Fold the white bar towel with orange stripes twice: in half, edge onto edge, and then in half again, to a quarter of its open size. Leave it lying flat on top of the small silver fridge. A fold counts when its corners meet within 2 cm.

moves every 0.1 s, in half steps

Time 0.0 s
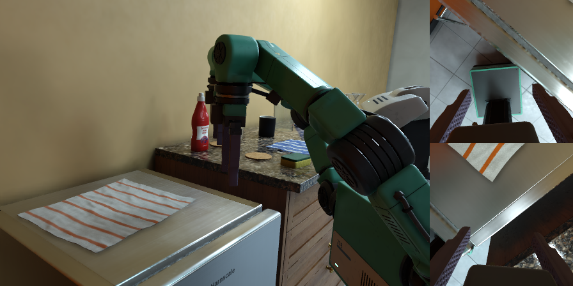C512 R501554495500600500488500599080e567529491 L506555413500600500488500599080e554529367

R503498498 L503498498
R503494498 L503496498
R502486499e497488500 L502488499e498490501
R502474499e498476501 L502476499e498476501
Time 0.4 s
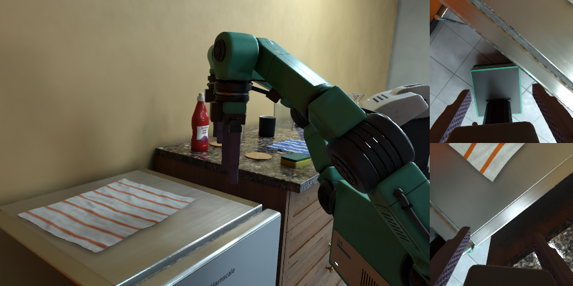C512 R501552495500600500488500599080e567528491 L506553413500600500488500599080e554529367

R503464498e498464501 L503464498e500464500
R503454498e498458497 L503454498e499462506
R503444498e492454493 L503444498e507456520
R502446499e494454495 L502446499e511454522
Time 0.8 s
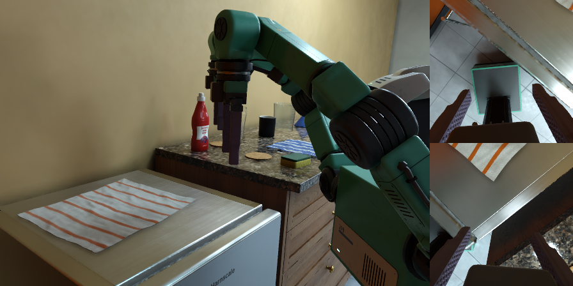C512 R501542495500600500488500599080e566519490 L506543413500600500488500599080e554520369

R502452499e497456500 L503452498e502456506
R502456499e498458501 L503458498e495458496
R503456498e500458500 L503458498e496458498
R503456498e500458500 L503456498e500458503
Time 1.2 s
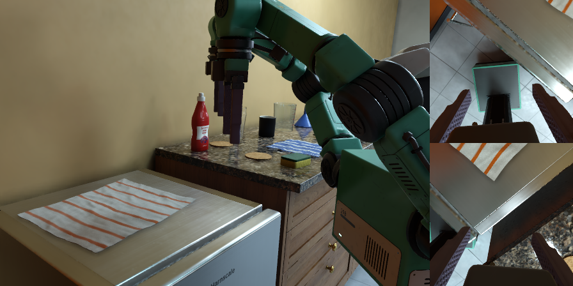C512 R501533495500600500488500599080e566510490 L506533413500600500488500599080e555511369

R503454498e499458498 L503456498e501458504
R503456498e497458500 L503456498e501458504
R503456498e497458500 L502456499e500460503
R502458499e498458501 L502458499e496460498
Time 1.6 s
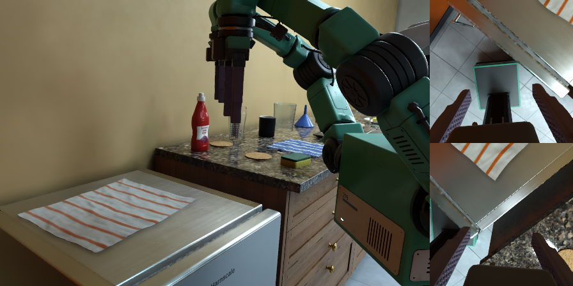C512 R501523495500600500488500599080e566501490 L506524413500600500488500599080e555501370

R502456499e498458501 L503458498e497458500
R503456498e498458501 L503456498e497458500
R503452498e499456498 L503454498e500458503
R503454498e499456498 L503456498e498458501
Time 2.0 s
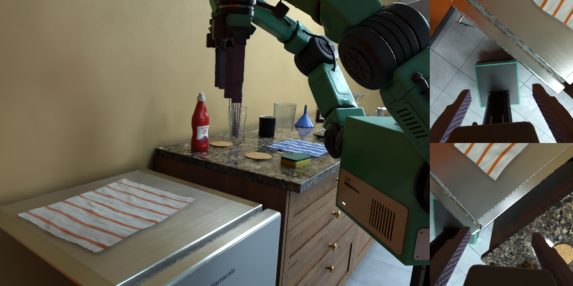C512 R501514495500600500488500599080e566491490 L506515413500600500488500599080e555492369

R503460498e500458503 L503460498e491462492
R503470498e503462508 L503470498e490460483
R502480499e502474506 L503480498e494474489
Le499490498
